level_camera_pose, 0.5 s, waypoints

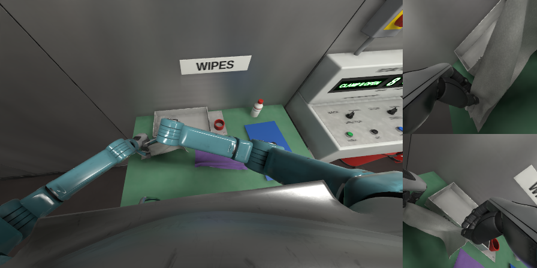R -114 514 310, 0 100 1, -11 -1 99, 0, tips 16 39 123, 24 53 125, 6 53 125. L -281 636 309, 0 100 1, 4 1 -100, 0, tips 14 -36 126, 24 -50 126, 6 -51 126. Base. Head -7 58. Camera 667, 0 85 53, 100 0 0
R472629328500600501489499599000t500500500i500500500m500500500 L430659327500600501504501400000t500500500i500500500m500500500 B500500500 E500500

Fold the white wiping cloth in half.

R471627329t500508498i499496498m500496498 L427647327500600501507501400000t502482494i498508497m499507497 E501500
